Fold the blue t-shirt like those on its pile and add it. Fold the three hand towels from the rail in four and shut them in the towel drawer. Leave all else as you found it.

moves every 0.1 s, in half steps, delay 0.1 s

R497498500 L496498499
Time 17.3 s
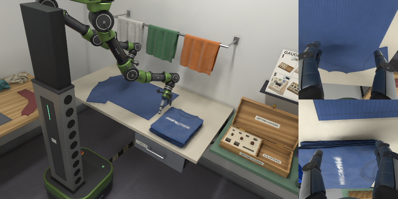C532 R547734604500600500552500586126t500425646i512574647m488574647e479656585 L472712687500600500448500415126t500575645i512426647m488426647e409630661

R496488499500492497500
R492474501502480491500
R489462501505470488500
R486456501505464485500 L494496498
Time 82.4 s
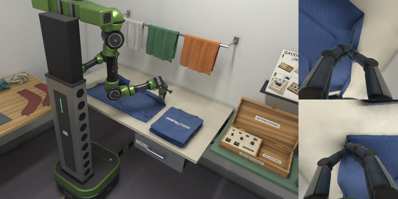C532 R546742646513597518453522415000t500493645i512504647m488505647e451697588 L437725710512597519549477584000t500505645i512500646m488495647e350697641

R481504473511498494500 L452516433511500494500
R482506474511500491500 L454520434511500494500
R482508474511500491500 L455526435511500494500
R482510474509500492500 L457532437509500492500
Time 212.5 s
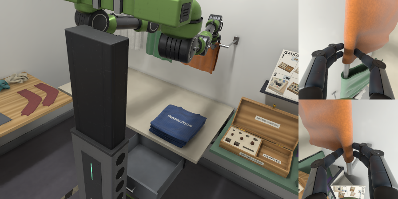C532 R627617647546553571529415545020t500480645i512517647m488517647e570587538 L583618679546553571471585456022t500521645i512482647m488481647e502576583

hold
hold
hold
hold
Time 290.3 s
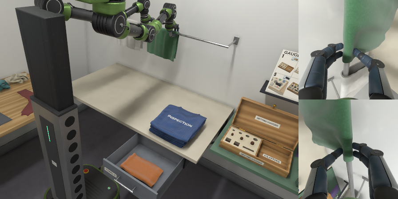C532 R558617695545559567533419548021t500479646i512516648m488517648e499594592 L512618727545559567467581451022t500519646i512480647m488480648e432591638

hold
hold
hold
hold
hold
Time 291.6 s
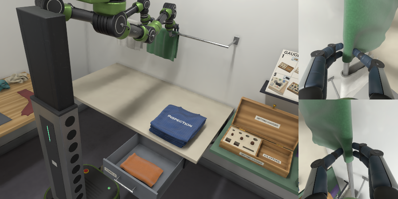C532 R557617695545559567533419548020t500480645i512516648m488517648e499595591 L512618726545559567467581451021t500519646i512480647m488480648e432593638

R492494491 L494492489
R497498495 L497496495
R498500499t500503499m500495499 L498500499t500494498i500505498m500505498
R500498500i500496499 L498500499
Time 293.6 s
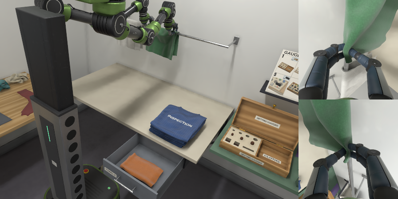C532 R555614692545559567533419548003t500488644i512507645m488508645e498598590 L509615723545559567467581451004t500509644i512487646m488489646e431596637

R494494492m500496499 L494494492
R495494493i500495498
L494496495
Rm500495498 L495496496m500504499
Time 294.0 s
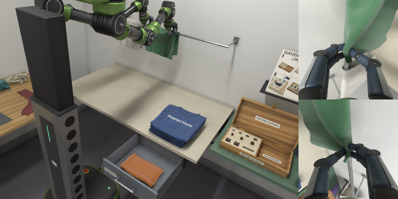C532 R555614691545559567533419548003t500488644i512508646m488509646e498599590 L509614722545559567467581451004t500509644i512487646m488489645e431597636

Rt500505498
hold
hold
hold
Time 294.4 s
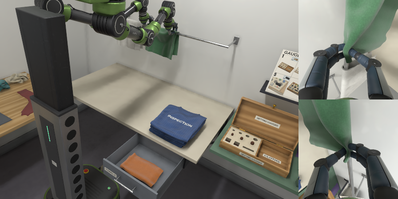C532 R555614691545559567533419548003t500488644i512508646m488509646e498599590 L509614722545559567467581451004t500509644i512487646m488489646e431597636

hold
hold
hold
hold
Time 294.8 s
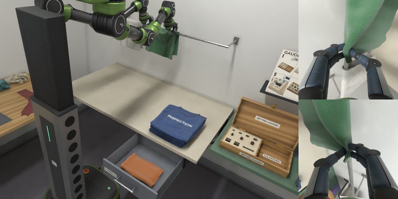C532 R555614691545559567533419548003t500488644i512508646m488509646e498599590 L509614722545559567467581451004t500509644i512487646m488489646e431597636

hold
hold
hold
hold
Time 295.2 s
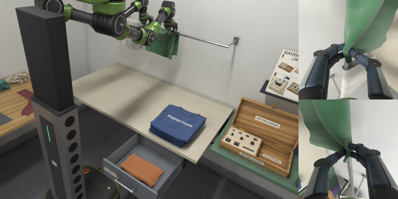C532 R555614691545559567533419548003t500488644i512508646m488509646e498599590 L509614722545559567467581451004t500509644i512487646m488489646e431597636

hold
hold
hold
hold
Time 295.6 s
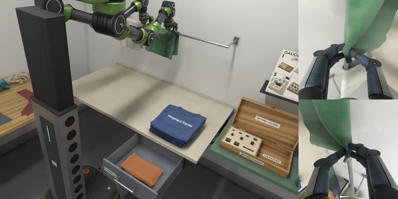C532 R555614691545559567533419548003t500488644i512508646m488509646e498599590 L509614722545559567467581451004t500509644i512487646m488489646e431597636

hold
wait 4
Rt500507498i500493498m500494498 Lt500493497i500507498m500506498
R497498495t500512495i500489496m500490496 Lt500488494i500511496m500510496
R494494489505500497500t500513494i500488495m500489495 L494494489505500497500t500487494
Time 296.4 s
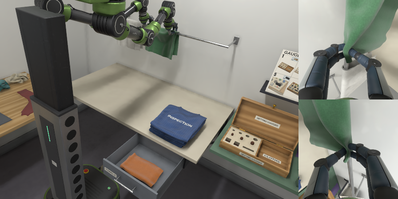C532 R555614691545559567533419548003t500488644i512508646m488508646e498599590 L509614722545559567467581451003t500509644i512488646m488489646e431597636

R487490481510500495500i500488495m500488495 L486488480511500494500i500511496m500510496
R479484466516500490500t500513494 L479482466516500490500
R471476457522500484500 L471476457523500486500
R468474449526500482500 L467474450526500482500
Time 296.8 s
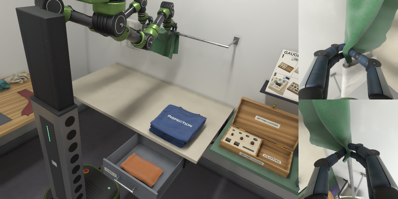C532 R553612688547554570531416544002t500489644i512507646m488508646e497604588 L507612720547554570470584456002t500508643i512488646m488490646e429603634

R466472444527500481500 L463474445527500481500
R465472443527500481500 L462472443527500481500
R464474440527500481500 L460472442527500481500i500512495
R461474438526500482500 L457472439526500482500
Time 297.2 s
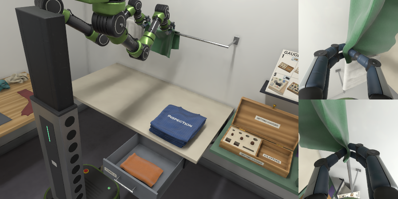C532 R548608680551538577522408531001t500489644i512507646m488508646e492619581 L502608712552538577479592469002t500508643i512488646m488490646e424618627

R460474436526500482500 L457474437524500484500
R457476434524500484500 L455476432524500484500
R457478431524500484500 L454478431524500484500m500511495
R456482428524500484500 L454482431524498484500
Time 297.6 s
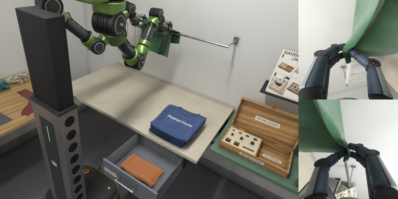C532 R542604670554522581513403518001t500489643i512508646m488508646e487631572 L495604702555523581487597481002t500508643i512488646m488490646e418629619

R456486428524500484500 L454486428524498484500
R456492428520500486500 L455492430520500486500
R456498428518500489500 L455496430518500489500
R456504428512502492500 L455504430512500492500
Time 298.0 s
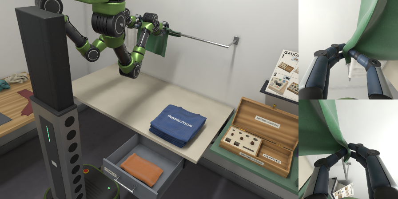C532 R535601659555508583505400506001t500490643i512508646m488508646e481640561 L488602691556508583495600493002t500507643i512488646m488490646e411639610

R458510429 L455510430
R458518432 L455518432
R458526435501500498500 L457526434503500497500
R459536438501500498500 L457534439
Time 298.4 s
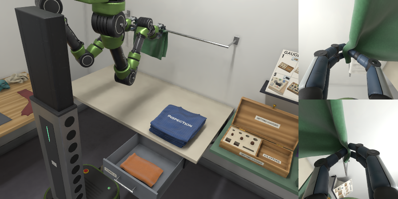C532 R529603649556503583502400502001t500490643i512508646m488508646e475647551 L482603681556503583498600497001t500507643i512488646m488490646e403646601

R460544442 L460544445
R464554450 L461552453500500500500
R466560460499500502500 L465560462499500502500
R471566470495500503500 L468566470495500503500
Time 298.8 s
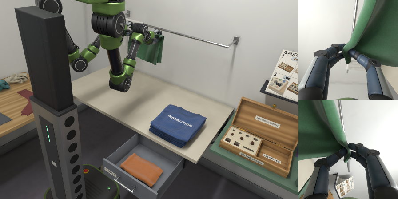C532 R523611640556503583502400502001t500490643i512508646m488508646e469652540 L476611672556503583499600498001t500507643i512488646m488490646e394651593

R473570479492500506500 L473572479492500506500
R479574487488500508500 L478574489488500508500
R484576497487500510500 L483578498487500510500
R492576506485500511500 L489576509485500511500
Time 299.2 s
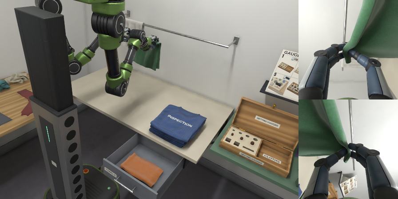C532 R519622637556508582505400507001t500490643i512508646m488508646e465655531 L472622669556508583495600493001t500507643i512488646m488490646e386654588

R497576516484500510500 L496576517485500511500
R502574525484500510500 L501572527484500510500
R505570534487500510500 L504570532484500510500
R509566539487500510500 L506566539485500508500
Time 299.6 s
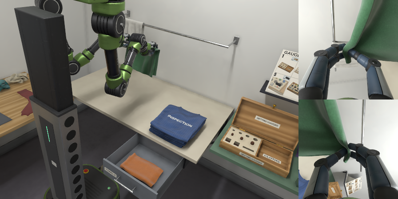C532 R519634640555518581510402515001t500489643i512508646m488508646e465655530 L471634672555518582490598485001t500508643i512488646m488490646e384655587

R509564542487500510500 L507564543487500510500
R509560548485498511500 L508560549487500510500
R509558550485498511500 L508556552485500511500
R511552554485500511500 L510552556485500511500
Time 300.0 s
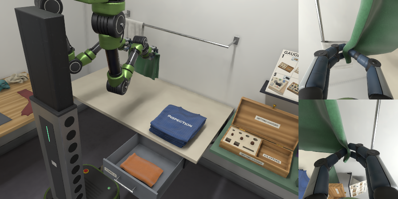C532 R521645647554527580516404522001t500489643i512508646m488508646e466654534 L473645680554527580485596478001t500508643i512488646m488490645e386654590

R514550557484500510500 L511550557485500511500m500510496
R517544560484500510500 L516546561485500508500
R520540562485500508500 L520540562485500508500
R526534562487500510500 L525536563485500508500
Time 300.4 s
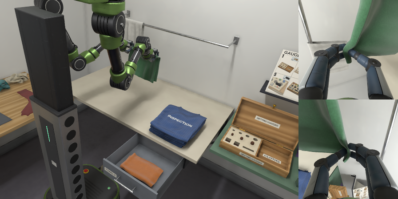C532 R523653656552537577521407530001t500489643i512507646m488508646e469651543 L475654689552537577479593470001t500508643i512489646m488490645e391652597

R529530562487500510500 L526530562485500511500
R527524552488500508500 L525524553487500510500
R522518542491500508500 L520518544489500506500
R513510525493500505500 L512510526
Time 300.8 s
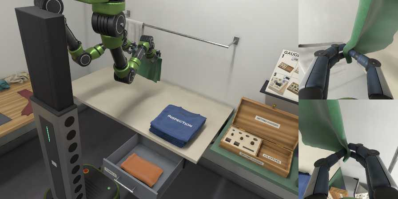C532 R528659666550545574525410537001t500489644i512507646m488508646e474646553 L479659699550545574475589463001t500508643i512489645m488490645e397647605

hold
hold
hold
hold
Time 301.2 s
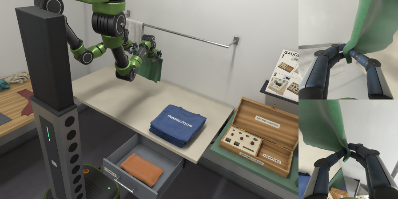C532 R529660669549547573527412539001t500489644i512507646m488508646e476644557 L480660702549547573474588461001t500508643i512489645m488490645e400645608

hold
hold
hold
R501500498 L501500498
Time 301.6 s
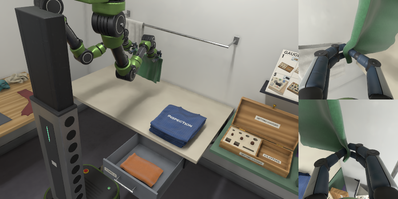C532 R529660669549547573527412539001t500489644i512507646m488508646e476644557 L481660702549547573474588461001t500508643i512489645m488490645e400645609

hold
hold
R498498499
hold
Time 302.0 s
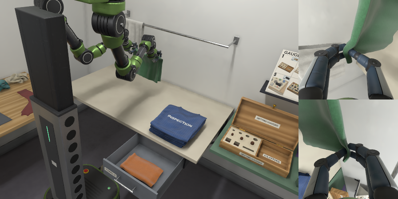C532 R529660669549547573527412539001t500489644i512507646m488508646e476644558 L481660702549547573474588461001t500508643i512489645m488490645e400645609

L498498499
hold
hold
R500500497 L498500499
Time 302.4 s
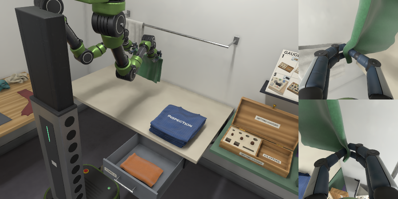C532 R529660669549547573527412539001t500489644i512507646m488508646e476644558 L481660702549547573474588461001t500508643i512489645m488490645e400645609

R500510497e503510503 L498508499e505508504
R500526497e503526503 L498526499e505526504
R500546497e503544503 L500546497e503542503
R498562499e502552501 L500562497e502552501
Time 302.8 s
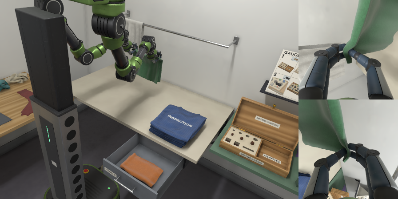C532 R529663669549547573527412539001t500489644i512507646m488508646e476645558 L481663702549547573474588461001t500508643i512489645m488490645e400646609

R498564499e502554501 L500564497e502554501
R498560499e502554501 L498560499e502554501
R497554497e502554501 L497554497e503554503
R498554496e503554503 L497554497e503554503
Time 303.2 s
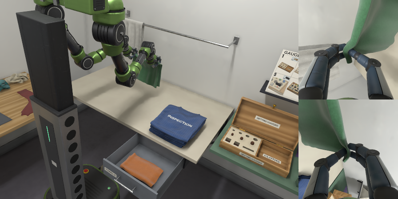C532 R529673669549547573527412539001t500489644i512507646m488508646e476654557 L481673702549547573474588461001t500508643i512489645m488490645e400655609

R498550496e502554504 L497550497e503554503
R500540497e505552507 L498540499e506552505
L500524497
hold
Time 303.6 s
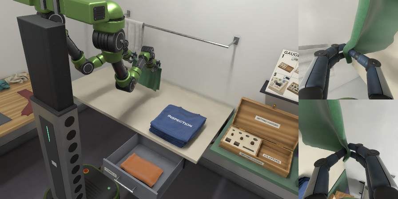C532 R529681669549547573527412539001t500489644i512507646m488508646e476663557 L481681702549547573474588461001t500508643i512489645m488490645e400664609

hold
hold
hold
hold
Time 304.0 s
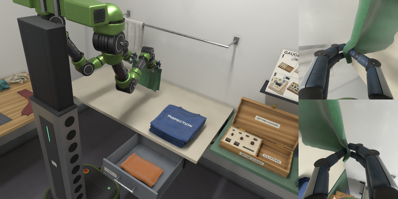C532 R529681669549547573527412539001t500489644i512507646m488508646e476665558 L481681702549547573474588461001t500508643i512489645m488490645e400666609

R498500499
hold
L498498499
hold
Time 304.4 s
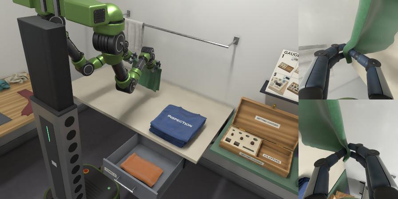C532 R529681669549547573527412539001t500489644i512507646m488508646e476665558 L481682702549547573474588461001t500508643i512489645m488490645e400666609

hold
hold
hold
hold
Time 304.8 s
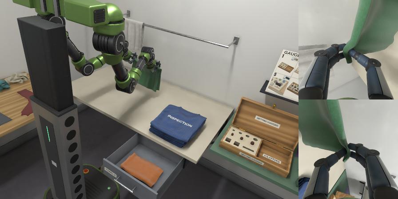C532 R529681669549547573527412539001t500489644i512507646m488508646e476665558 L481681702549547573474588461001t500508643i512489645m488490645e400666609

R498510496 L497510497499500502500
R497524495499500502500 L495524496
R495544490497500503500 L494544492497500503500
R493558486495500503500 L491558489495500503500
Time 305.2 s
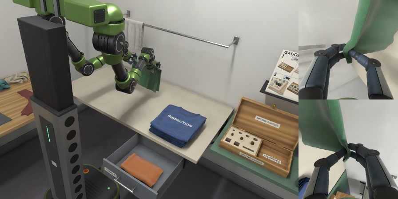C532 R529684669549547573527412539001t500489644i512507646m488508646e476665557 L481684702549548573473588461001t500508643i512489645m488490645e400666609

R491566479493500505500 L487566481495500503500
R487568473493500505500 L481568476493500505500
R482566466493500505500 L479566469
R479564460495500503500 L475564462493500505500
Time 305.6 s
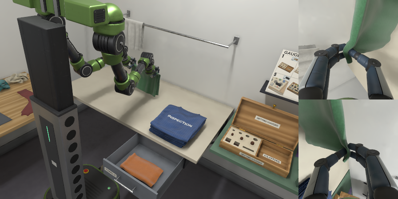C532 R528694666548551571529414542001t500489644i512507646m488508646e475667555 L479694699548551571471586458001t500508643i512489645m488490645e398668606

R476560458495500503500 L473558458493500505500
R473558455495500503500 L470556455493500505500
R470554453493500505500 L471554454495500503500
R470552453493500505500 L470554453495500503500
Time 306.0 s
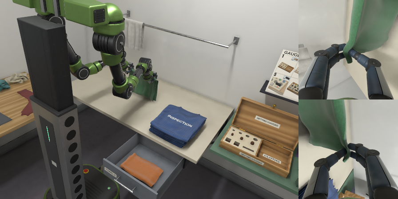C532 R524704659547554570531416545001t500489644i512507646m488507646e472670549 L474704693547555570469584455001t500508643i512489645m488490645e394671602

R469552450493500505500 L468552451495500503500
R469552450493500505500 L468552451493500505500
R468552449493500505500 L467552450493500505500
R468552449 L468552449493500505500
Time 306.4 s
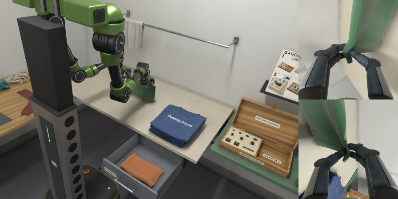C532 R519713652546558568533418548001t500489644i512507646m488507646e469673542 L470712686545558568467582452001t500508643i512489645m488490645e389673596

R468550451495500503500 L469550450495500503500
R468552451 L469552450
R469552450 L469552450496500502500
R469552450497500503500 L469552450
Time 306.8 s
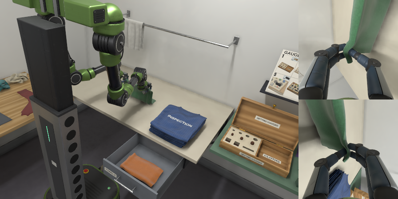C532 R514721644545560566534420550001t500489644i512507646m488507646e466675536 L465721678544560566466580450001t500508643i512489645m488490645e384675591

R469550450 L468552449
R468550449497500503500 L467550450499500502500
R466550447 L465550449497500503500
R466548447497500500500 L466548447
